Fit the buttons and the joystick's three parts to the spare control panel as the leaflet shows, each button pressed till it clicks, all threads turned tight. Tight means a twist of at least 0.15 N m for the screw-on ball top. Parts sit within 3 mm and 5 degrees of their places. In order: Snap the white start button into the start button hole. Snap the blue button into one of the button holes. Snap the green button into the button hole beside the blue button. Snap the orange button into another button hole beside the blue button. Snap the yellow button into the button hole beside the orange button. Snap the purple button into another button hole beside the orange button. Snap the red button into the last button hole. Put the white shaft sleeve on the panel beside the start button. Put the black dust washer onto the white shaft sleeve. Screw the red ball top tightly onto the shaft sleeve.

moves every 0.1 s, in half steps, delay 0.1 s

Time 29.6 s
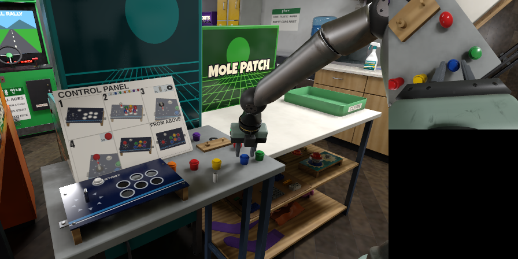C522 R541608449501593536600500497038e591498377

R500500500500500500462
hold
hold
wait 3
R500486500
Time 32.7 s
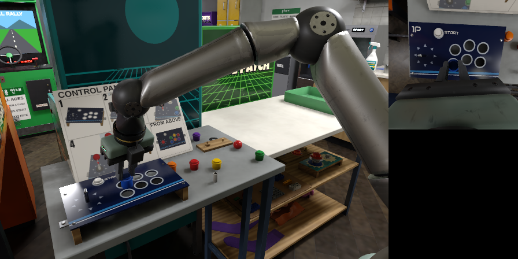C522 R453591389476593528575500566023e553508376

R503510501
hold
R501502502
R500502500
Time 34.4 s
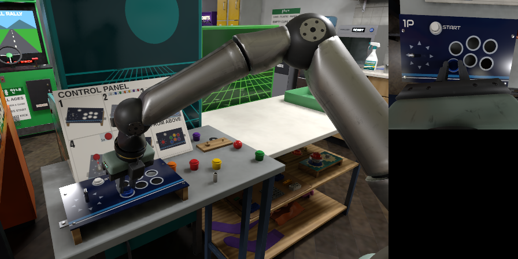C522 R453601389476593528575500566023e550511378

R500514500
R500518500
hold
R500516500
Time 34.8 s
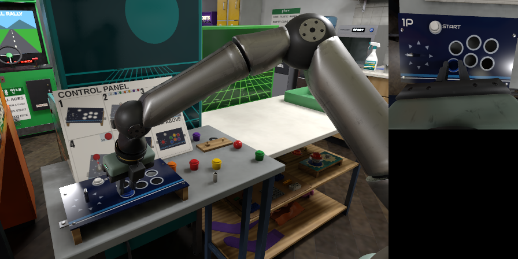C522 R453601389475593528575500566023e550511377

R500506500
R500498500
R500496500
hold
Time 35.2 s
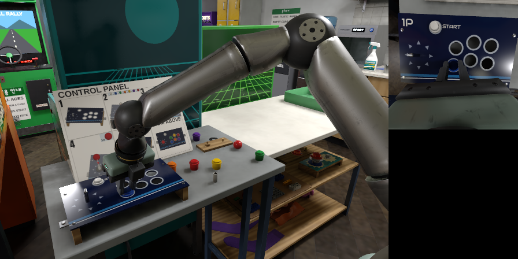C522 R453601389476593528575500566023e550511377

R500494500
hold
R500494500500500500510
hold
hold
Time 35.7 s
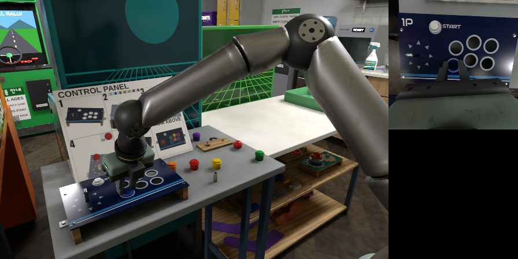C522 R453601389476593528575500566033e550511377

hold
hold
R504490502
R512478509
R532474521500504500500
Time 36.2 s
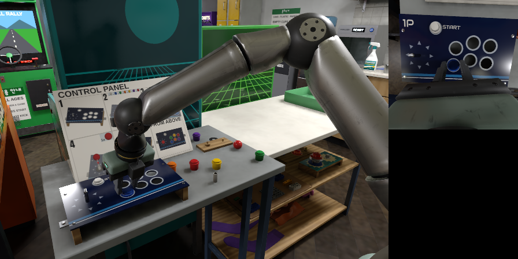C522 R453600389476593528575500566033e551510377

R555478536500512500500
R573482548500520500500
R585490557500524500503
R592496560500524500500e561472493
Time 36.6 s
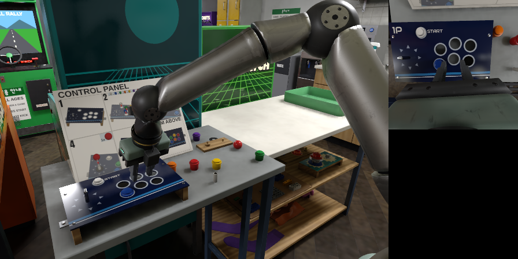C522 R465595397478593530581500559033e560504375

R594498559499524498500
R592498560499524498500
R592498560500524500500
R595498561500522500500
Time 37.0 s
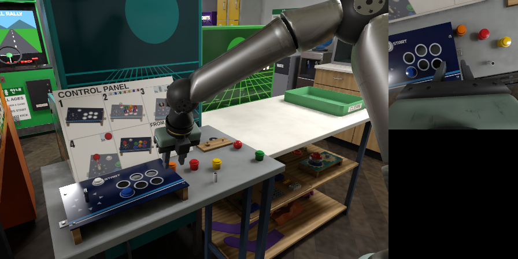C522 R485594410484593533590500543036e573499373

R594498559500522500500
R592498560500524500500
R594498559499524498503
R594498559499522498500
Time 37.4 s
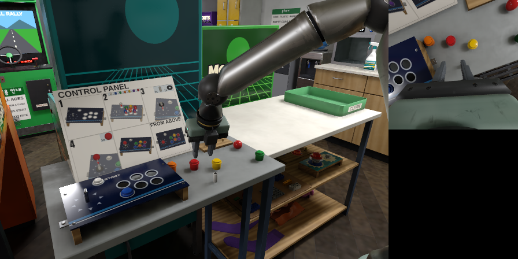C522 R506594423490593535596500526036e583494368

R594500559500522500500
R592498560502522499500
R591498559500524500500
R594500559500524500500
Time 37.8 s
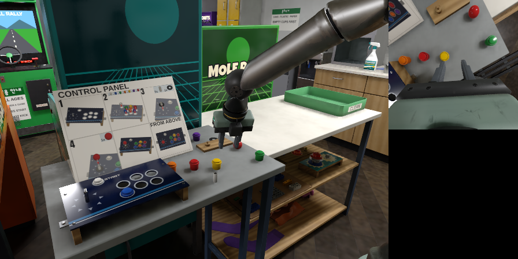C522 R527593437496593536600500509039e589493366

R593502558500524500500e528504512
R584506554500524500500e524508518
R573512548501522497500e517510518
R555522536501514497500
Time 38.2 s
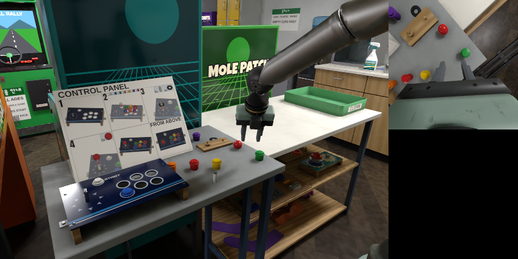C522 R549594451504593536599501489039e596494369

R538534522
R520534511
R505526504
R500516500
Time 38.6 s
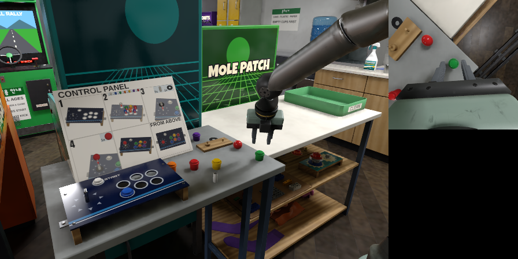C522 R556600455506593536599500485039e597496373

R500510500
hold
hold
R500500500
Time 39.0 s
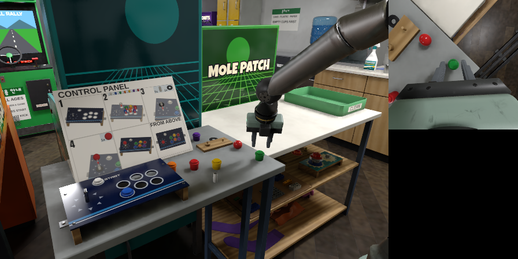C522 R556603455506593536599500485039e597497374

hold
hold
R499512498
R499524498
R500528500
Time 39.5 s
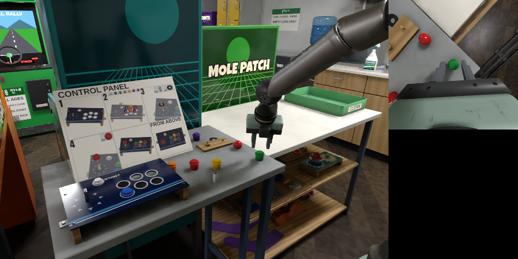C522 R555605455506593536599500485039e596498375

R500524500
R499514498
hold
hold
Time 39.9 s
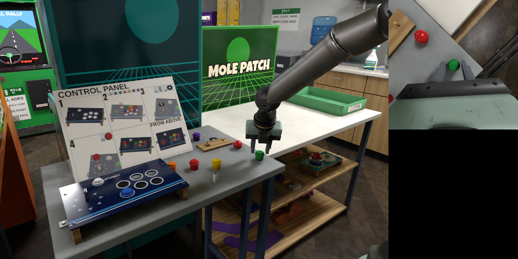C522 R555609455506593536599500485039e596499377

R501500502500500500461
hold
hold
hold
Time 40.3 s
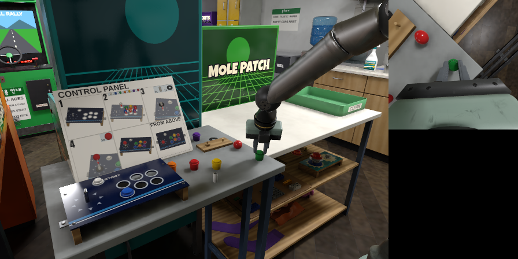C522 R555608455506593536599500485023e596499377

R500502500
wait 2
R500490500
R497474499
R490448494
R477432488
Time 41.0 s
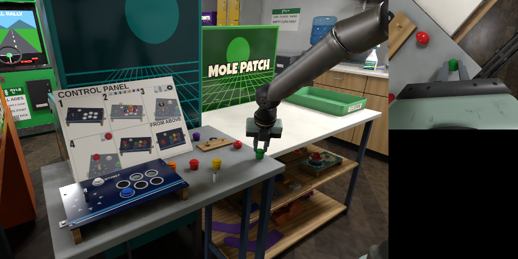C522 R555606455506593536599500485023e596498376

R454432476500492500500
R432444465500484500500
R416464458500480500500
R410480455500478500500
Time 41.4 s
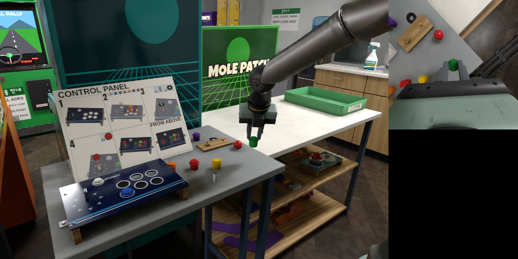C522 R546592450504593536600500491023e594494367

R407492454498478501500
R408496451498478501500
R406498452500478500500
R406498452500480500500e476508518
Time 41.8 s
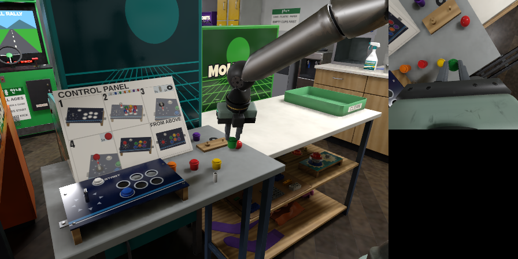C522 R523589438497593536600500510023e587494367

R406498452501480502500
R409498453501480502500
R408496451500478500500
R408498451498478501500
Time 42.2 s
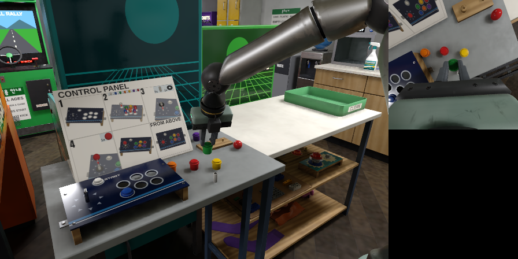C522 R505588429492593536597500523023e582495370

R406498452498480501500
R408498451500480500500
R408498451501480502500
R408496451501478502500
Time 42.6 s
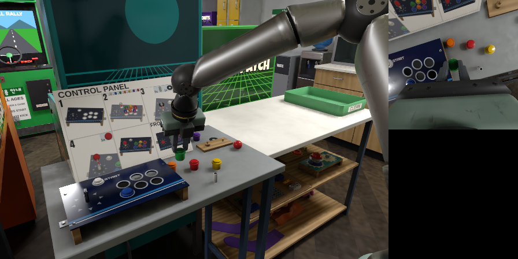C522 R484588418486593533592500538023e573500375

R406498452500478500500
R408500451500478500500e442534519
R413502453500476500500e445536517
R421504458501476502500
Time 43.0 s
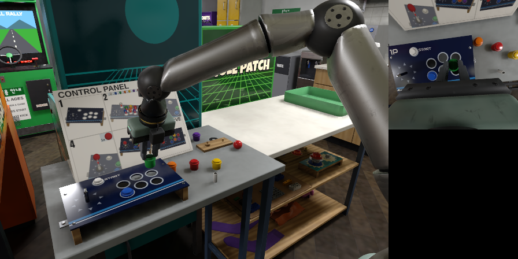C522 R461587406480593530583500555023e557508379

R436512468501486502500
R454520476
R476526486
R494524497
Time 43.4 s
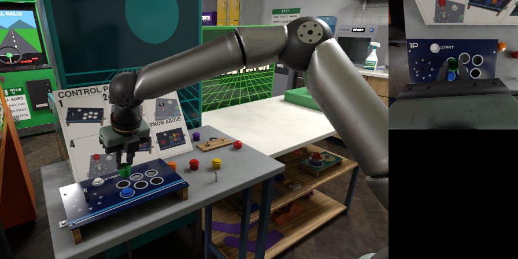C522 R448591399478593529578500562023e549513380

R501516502
R500510500
hold
R500502500
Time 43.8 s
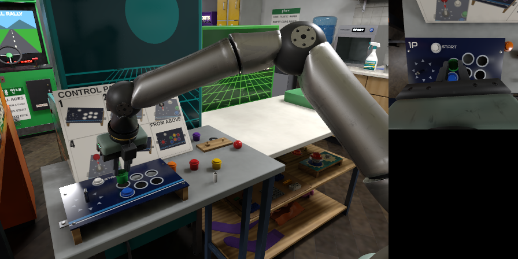C522 R448594399477593529578500562023e548514380

hold
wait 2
R501504502
R501508502
R501512502
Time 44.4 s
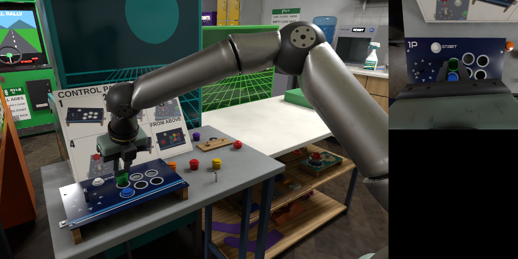C522 R448595399477593529578500562023e548514380

R500514500
R500516500
R500522500
R500532500
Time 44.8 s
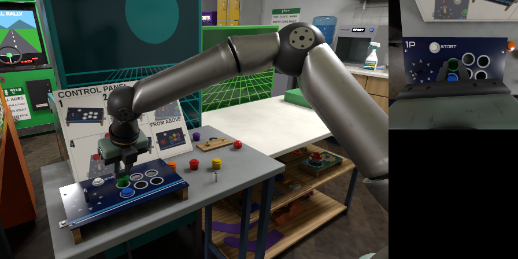C522 R448596399477593530578500562023e547515380

R499538503
R499520503
R499512503
R499516503
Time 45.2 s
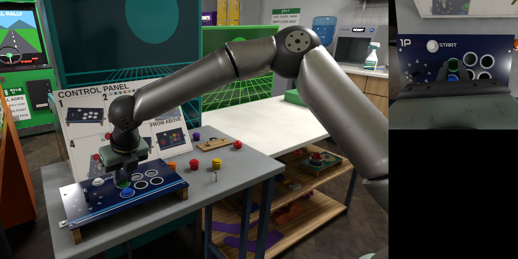C522 R448601399477593529578500562023e546516381

R501518502
hold
R501516502
R501506502
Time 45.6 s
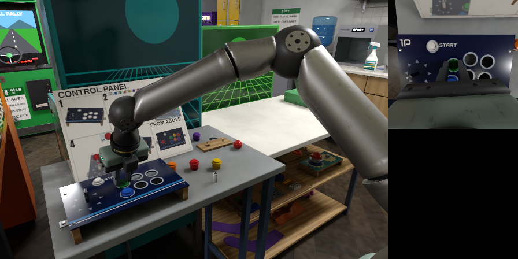C522 R448602399477593529578500562023e546516381

R501496502
R501494502
hold
hold
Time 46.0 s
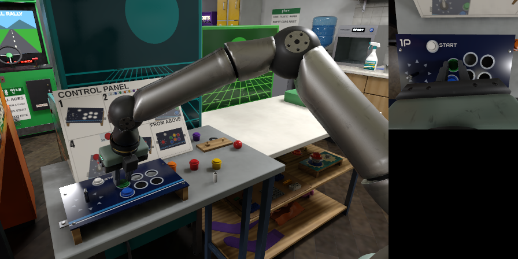C522 R448602399477593528578500562023e547516381

R501494502500500500510
hold
hold
hold
R500494500
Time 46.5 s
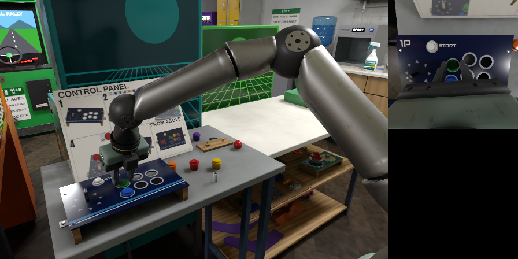C522 R448601399477593528578500562033e547516381

R502484503
R511476515500502500500
R523476528500506500500
R531482538499524498503
